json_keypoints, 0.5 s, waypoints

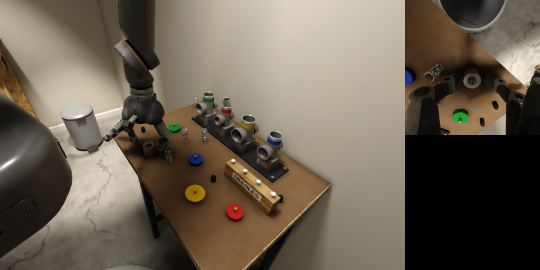R 423 140 36, -2 5 -100, -34 94 6, 50, tips 0 -38 176, 30 124 158, 0 35 178, -30 125 157. Camera 118 -279 458, 65 45 -61, 58 -81 3
{"arm": {"points": [425.5, 133.5, 156.2, 435.3, 106.9, 34.5, 411.4, 172.9, 38.4], "thumb": [0.0, -38.2, 175.9], "index": [30.3, 124.0, 157.7], "middle": [0.0, 35.4, 178.1], "ring": [-30.3, 124.8, 156.7]}}

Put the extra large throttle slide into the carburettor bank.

{"arm": {"points": [425.4, 133.9, 156.2, 433.6, 112.0, 34.7, 413.1, 168.4, 38.0], "thumb": [0.0, -33.1, 175.9], "index": [30.3, 124.8, 157.2], "middle": [0.0, 29.9, 178.1], "ring": [-30.3, 124.8, 157.7]}}
